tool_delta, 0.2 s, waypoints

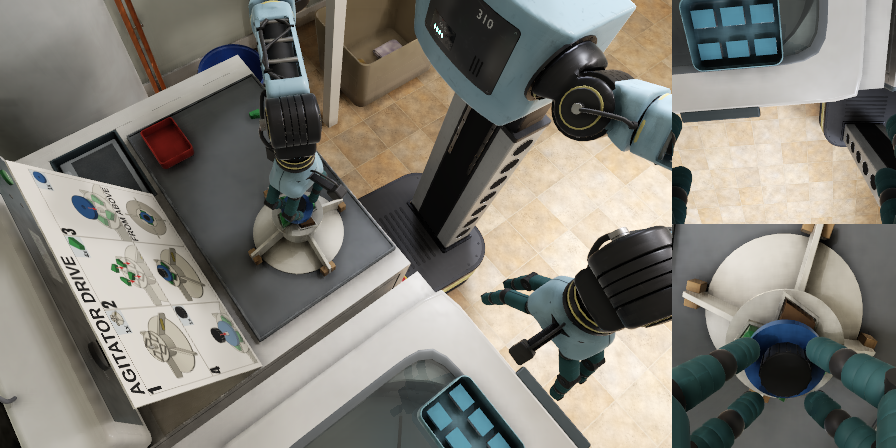R -35 739 395, 0 100 -1, -57 -1 -82, 25, tips 19 -21 131, 19 20 130, -19 20 130, -19 -20 130. L 271 582 128, 0 100 0, -51 0 86, 112, tips 19 66 131, 19 -66 131, -19 -66 131, -19 66 131. Base. Camera 882, 4 90 43, 100 -4 0

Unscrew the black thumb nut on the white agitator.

R500500509500500500494t500504501i500497501m500497501r500503501 L500500500500500500500 B500500500
